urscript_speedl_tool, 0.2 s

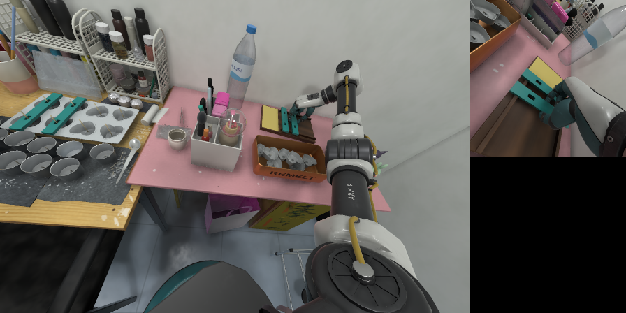R 360 392 557, 1 100 9, -99 0 16, 11, tips 15 28 124, 15 64 125, 7 43 67, -10 40 60, -21 39 54. Base. Head -38 36. Camera 430, 17 78 61, 98 -21 0

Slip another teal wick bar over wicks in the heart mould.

speedl(in_tool([0.002, 0.000, -0.005, 0.00, 0.00, 0.00]), a=5)
rq_move(255)
set_thumb([0.000, 0.000, 0.000])
set_index([0.000, 0.000, 0.000])
set_middle([0.001, 0.000, -0.010])
set_ring([0.000, 0.005, -0.003])
set_little([-0.001, 0.006, -0.010])
set_base([0.000, 0.000, 0.00])
set_head([0.00, 0.00])
